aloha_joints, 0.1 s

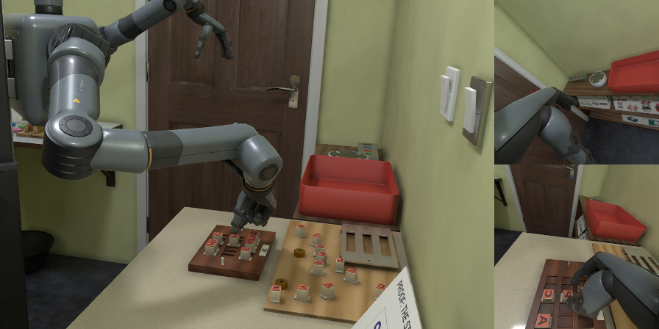R joints -31 56 19 116 89 -70 -18, 352 -414 66, -27 29 -92, 91 40 -15, 10, tips 17 28 124, 25 64 125, 6 44 74, -13 40 67. L joints 66 60 -37 116 62 -98 60, 588 148 414, 0 0 -100, -100 0 0, 96, tips 17 13 122, 29 -106 123, 6 -107 125, -18 -107 121. Torso joints 670. Camera -250 -1318 506, 54 80 -26, 83 -55 5
[1.159, 1.039, -0.642, 2.029, 1.086, -1.708, 1.041, 1.00, 0.017, 0.013, 0.122, 0.029, -0.106, 0.123, 0.006, -0.107, 0.125, -0.018, -0.107, 0.121, -0.537, 0.978, 0.331, 2.022, 1.547, -1.215, -0.306, 0.10, 0.017, 0.028, 0.124, 0.025, 0.064, 0.125, 0.006, 0.044, 0.074, -0.013, 0.040, 0.067, 0.670]

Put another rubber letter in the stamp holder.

[1.161, 1.037, -0.644, 2.027, 1.086, -1.708, 1.041, 1.00, 0.017, 0.013, 0.122, 0.029, -0.106, 0.123, 0.006, -0.107, 0.125, -0.018, -0.107, 0.121, -0.498, 0.991, 0.350, 1.966, 1.501, -1.175, -0.311, 0.16, 0.017, 0.024, 0.124, 0.025, 0.068, 0.125, 0.006, 0.044, 0.075, -0.013, 0.040, 0.067, 0.670]
